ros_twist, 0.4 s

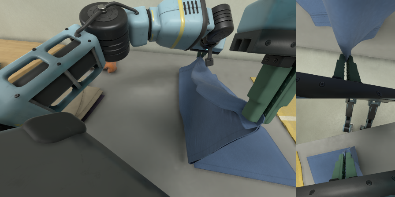R 374 -40 251, -35 -14 -93, -37 93 0, 4. L 778 101 124, 65 14 -75, -22 98 0, 7. Base. Head 32 48. Camera 218 42 378, 56 35 -75, 53 -85 0

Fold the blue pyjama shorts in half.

right_twist: {linear: {x: 0.010, y: -0.025, z: -0.017}, angular: {x: 0.02, y: -0.04, z: -0.01}}
right_gripper: {position: 0.001}
left_twist: {linear: {x: 0.003, y: -0.007, z: -0.008}, angular: {x: 0.00, y: 0.00, z: 0.00}}
left_gripper: {position: 0.004}
cmd_vel: {linear: {x: 0.000, y: 0.000}, angular: {z: 0.000}}
head: {pan: 0.00, tilt: 0.00}
